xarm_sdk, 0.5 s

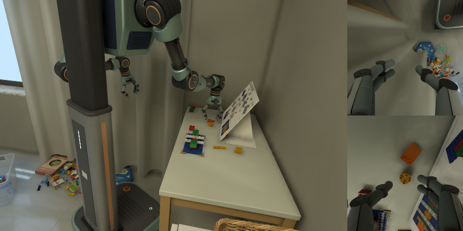R 555 -226 58, 0 0 -100, 70 -71 0, 52, tips 0 -35 145, 12 34 146, -12 34 146. L 333 278 134, 34 9 -94, -94 13 -33, 43, tips 0 31 145, 12 -30 147, -12 -30 147. Base. Camera -508 -789 569, 71 58 -40, 65 -76 6
right.set_servo_cartesian([554.7, -226.3, 58.3, 180.0, -0.2, 44.6])
right.set_gripper_position(349)
right.move_thumb(0.0, -35.2, 145.2)
right.move_index(11.5, 33.6, 146.3)
right.move_middle(-11.5, 33.8, 146.3)
left.set_servo_cartesian([333.1, 277.8, 134.4, -160.7, 7.3, -95.2])
left.set_gripper_position(293)
left.move_thumb(0.0, 31.0, 145.3)
left.move_index(11.5, -29.5, 146.5)
left.move_middle(-11.5, -29.6, 146.5)
base.move(0.0, 0.0, 0.0)

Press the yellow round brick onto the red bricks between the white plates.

right.set_servo_cartesian([552.4, -228.1, 48.3, 180.0, -0.1, 59.9])
right.set_gripper_position(352)
right.move_thumb(0.0, -35.2, 145.6)
right.move_index(11.5, 34.0, 146.3)
right.move_middle(-11.5, 34.2, 146.3)
left.set_servo_cartesian([333.2, 277.8, 134.3, -160.7, 7.3, -95.2])
left.move_thumb(0.0, 30.6, 145.2)
left.move_index(11.5, -29.5, 146.4)
left.move_middle(-11.5, -29.6, 146.4)
